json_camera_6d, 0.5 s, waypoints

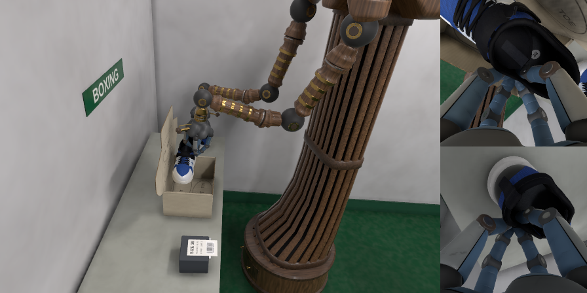R -149 -83 1962, -19 96 22, -72 2 -70, 0, tips 0 -7 178, 18 -1 178, 2 8 179, -10 2 180. L -112 24 1489, -13 82 55, -97 -21 8, 4, tips 0 19 179, 12 -2 180, 1 -5 177, -7 4 178. Base. Camera 1827, 6 -85 -52
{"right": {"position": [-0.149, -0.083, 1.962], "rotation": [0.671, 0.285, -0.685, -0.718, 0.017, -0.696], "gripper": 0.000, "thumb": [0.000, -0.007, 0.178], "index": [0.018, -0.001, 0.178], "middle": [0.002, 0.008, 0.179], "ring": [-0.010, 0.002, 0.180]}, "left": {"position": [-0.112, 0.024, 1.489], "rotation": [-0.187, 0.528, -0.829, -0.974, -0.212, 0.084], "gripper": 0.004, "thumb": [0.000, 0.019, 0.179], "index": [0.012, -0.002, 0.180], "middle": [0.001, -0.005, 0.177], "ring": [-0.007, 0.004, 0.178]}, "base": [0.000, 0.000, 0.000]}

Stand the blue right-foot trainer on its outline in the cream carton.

{"right": {"position": [-0.146, -0.108, 1.952], "rotation": [0.671, 0.285, -0.685, -0.718, 0.018, -0.696], "gripper": 0.064, "thumb": [0.000, -0.044, 0.179], "index": [0.042, 0.000, 0.179], "middle": [0.000, 0.040, 0.179], "ring": [-0.039, 0.000, 0.179]}, "left": {"position": [-0.130, 0.086, 1.525], "rotation": [-0.186, 0.526, -0.830, -0.973, -0.215, 0.082], "gripper": 0.000, "thumb": [0.000, -0.010, 0.160], "index": [-0.029, 0.000, 0.146], "middle": [0.001, 0.030, 0.147], "ring": [0.031, 0.000, 0.146]}, "base": [0.000, 0.000, 0.000]}
